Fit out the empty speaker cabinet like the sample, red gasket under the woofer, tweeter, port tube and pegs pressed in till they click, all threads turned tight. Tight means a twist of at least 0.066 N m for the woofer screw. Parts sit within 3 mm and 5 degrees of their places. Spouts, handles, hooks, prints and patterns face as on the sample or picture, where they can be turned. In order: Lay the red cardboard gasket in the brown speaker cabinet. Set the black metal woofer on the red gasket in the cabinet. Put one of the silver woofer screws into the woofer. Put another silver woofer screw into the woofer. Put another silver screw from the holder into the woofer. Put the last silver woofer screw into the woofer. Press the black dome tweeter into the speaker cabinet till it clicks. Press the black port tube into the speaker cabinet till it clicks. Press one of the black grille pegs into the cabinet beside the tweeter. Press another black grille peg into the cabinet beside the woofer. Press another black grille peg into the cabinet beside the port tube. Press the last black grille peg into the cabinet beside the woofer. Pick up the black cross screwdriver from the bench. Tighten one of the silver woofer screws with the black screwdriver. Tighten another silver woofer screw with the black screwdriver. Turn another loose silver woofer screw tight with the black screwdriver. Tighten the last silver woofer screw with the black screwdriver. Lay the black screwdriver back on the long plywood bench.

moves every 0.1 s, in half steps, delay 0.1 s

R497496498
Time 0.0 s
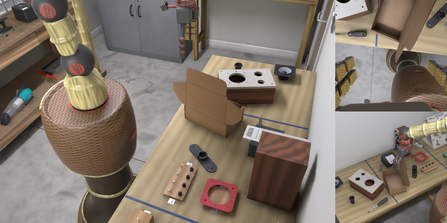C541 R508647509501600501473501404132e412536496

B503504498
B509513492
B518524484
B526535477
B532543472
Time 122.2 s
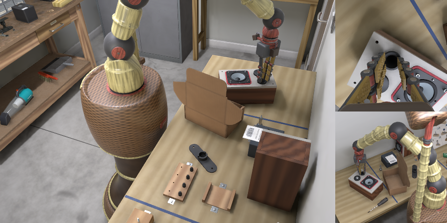C541 R594700528500600500413500450026e510566523

hold
R494484498
R495470497
R496464485
R491470470500500500491
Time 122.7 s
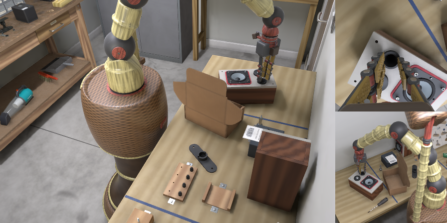C541 R594696527500600500413500450026e508564522

R491480441
R489488416
R484492391
R481492374
R475492368499500502500
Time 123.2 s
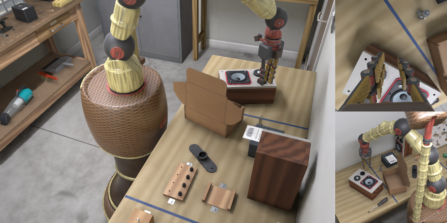C541 R591693506501600500413501450022e505562512

R471492367
R469490371
R465488373
R458486373
R449486374
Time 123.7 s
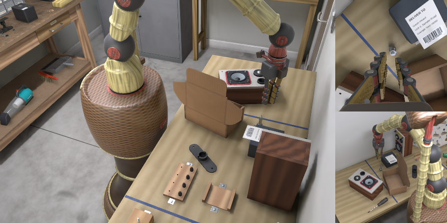C541 R583691471500600500413500450017e501561496

R439486379
R426486388
R409490403
R396498418
R385508435500500500500
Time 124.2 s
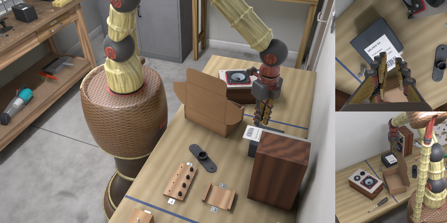C541 R564689442500600500413500450017e489557486

R378520449
R376532462
R375544471
R380554475
R386560476
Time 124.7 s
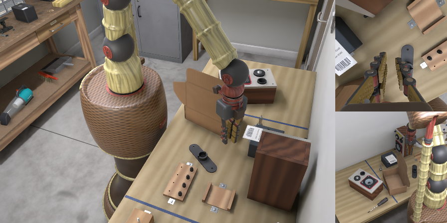C541 R532697429501600501413501450017e476555480

R397564477
R414562478
R432554483
R450544485
R470532492
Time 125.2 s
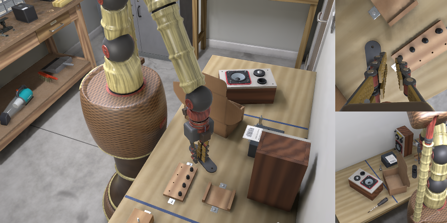C541 R509713423501600500413501450017e472560471

R485520497
R493508500
hold
hold
hold
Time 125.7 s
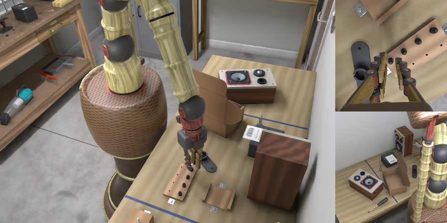C541 R506718421500600500413500450017e472562469

hold
R501496503
R501496506
hold
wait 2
R499506502
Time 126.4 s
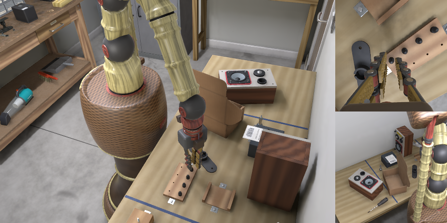C541 R506718422500600500413500450017e473561470

R498514503
R498518503
R499516502
R498512503
R498506503
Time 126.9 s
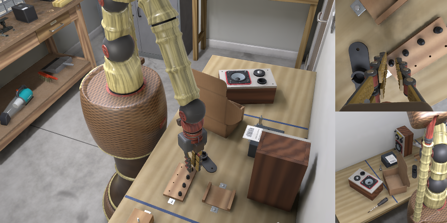C541 R506722422500600500413500450017e474564467

Re510502485
R501498503
hold
R498498503500500500491
hold
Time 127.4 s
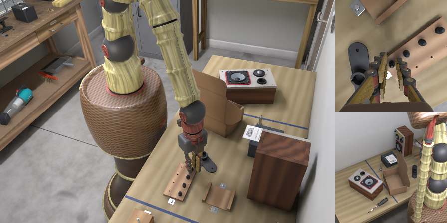C541 R506723422500600500413500450017e475564467

hold
hold
hold
hold
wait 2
R501478503
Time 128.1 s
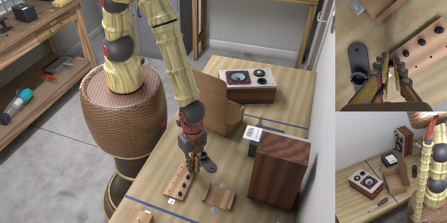C541 R506723422500600500413500450009e475564467

R501460503
R507450504
R518448509
R546442514
R574436519
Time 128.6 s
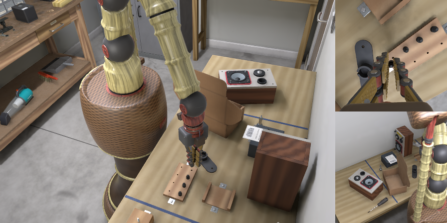C541 R509712423500600500413500450009e473558474

R600432516
R615432515
R624440516
R627448523
R625460536
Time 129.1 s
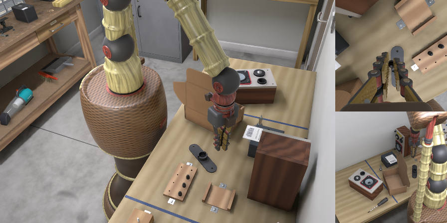C541 R538696428500600500413499450009e482556480

R621468553
R612476573
R603484591
R590490606
R580494614
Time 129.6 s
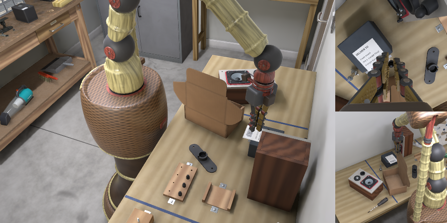C541 R569690446499600500413499450009e495559489

R570496619
R562500623
R555500626
R551500628501500498500
R546500629
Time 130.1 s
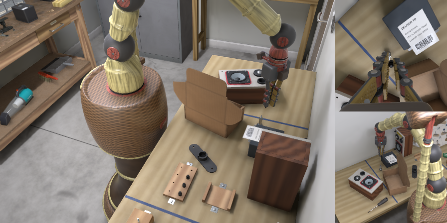C541 R587689479500600500413499450009e504561503

R543502630
R540502630
R539502632
R536502633501500498500
R533502630
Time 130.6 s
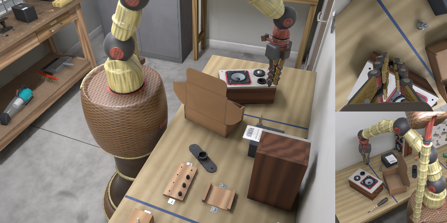C541 R599690514500600499413499450009e511565519

R528504623
R526504612
R520506593
R513506571
R506506545
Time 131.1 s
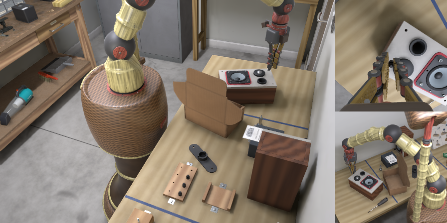C541 R607692544500600499413499450009e516571532

R502504526
R499502509
hold
R498496499
hold
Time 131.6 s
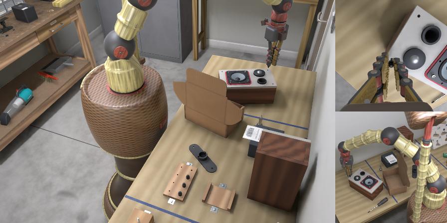C541 R608694549500600500413500450009e517572533

hold
hold
R495496497
R493496496
hold
hold
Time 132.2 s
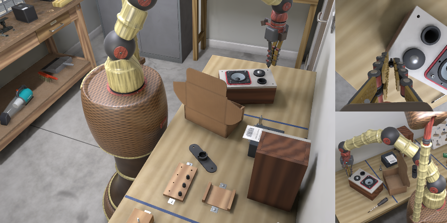C541 R607694549500600500413500450009e517572533

hold
R498502499
R497508501
R497512501
R496512499
R497512498
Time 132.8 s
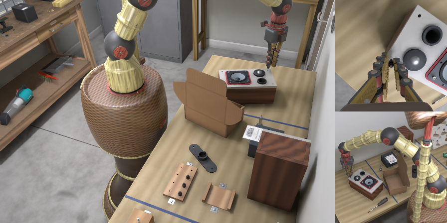C541 R607696549500600500413500450009e518573533

R497512498
R497510498
R496508499
hold
hold
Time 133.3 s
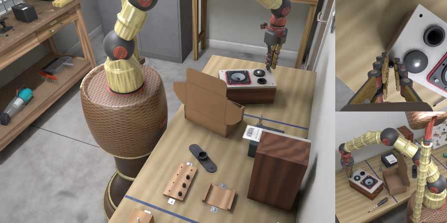C541 R607698549500600500413500450009e518574533

R496506499
R493510500
R493518500
R493526500
R494534498
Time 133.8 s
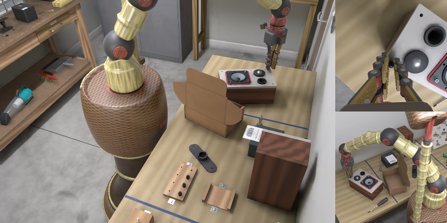C541 R607699549501600500413501450009e519574533

R494540498
R494544498
R493550500
hold
hold
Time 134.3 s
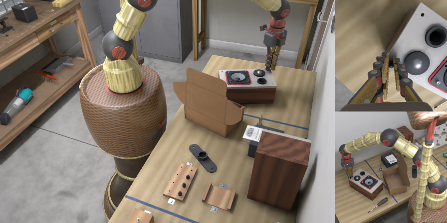C541 R607700549501600501413501450009e520576534

R494528498
R494512498
R494502498
R493496500
R493494500
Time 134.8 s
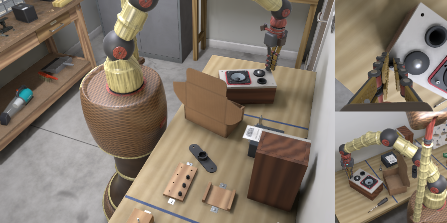C541 R607700549499600500413499450009e519575533

hold
R494494498
hold
hold
R494494498500500500508
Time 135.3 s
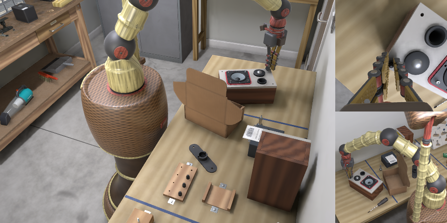C541 R607700549500600500413500450009e518574533

hold
hold
hold
R496494499
hold
hold
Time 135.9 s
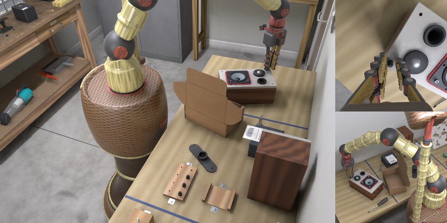C541 R607699549500600500413500450017e518574533

hold
hold
hold
R497478498
R495462497
R490456486
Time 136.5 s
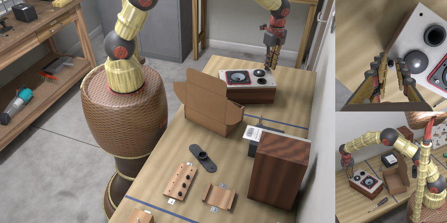C541 R607697549500600500413500450017e517572533

R478460471
R463460444
R450456421500498500500
R440452402500486500500
R437448393499474502500
